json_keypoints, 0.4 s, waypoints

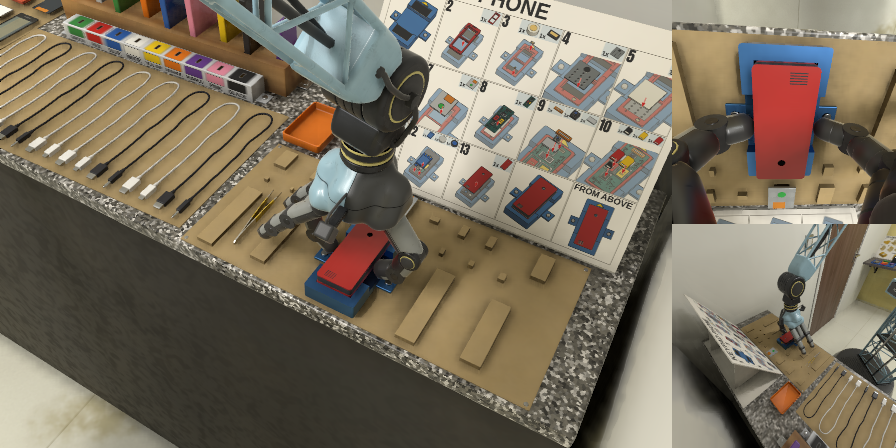R 771 85 21, -3 4 -100, -60 80 5, 55, tips 0 -40 162, 30 120 161, 0 39 166, -30 120 161. Base. Camera 537 -428 673, 26 64 -72, 93 -37 0
{"arm": {"points": [774.2, 80.6, 140.8, 793.1, 55.0, 19.2, 747.9, 114.9, 22.7], "thumb": [0.0, -39.7, 162.2], "index": [30.3, 119.9, 160.9], "middle": [0.0, 38.7, 165.6], "ring": [-30.3, 119.9, 160.9]}, "base": [0.0, 0.0, 0.000]}

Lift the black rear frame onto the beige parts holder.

{"arm": {"points": [771.0, 79.3, 158.6, 791.1, 52.4, 37.4, 745.7, 112.6, 40.0], "thumb": [0.0, -40.5, 162.4], "index": [30.3, 125.4, 156.2], "middle": [0.0, 38.3, 165.5], "ring": [-30.3, 125.4, 156.2]}}
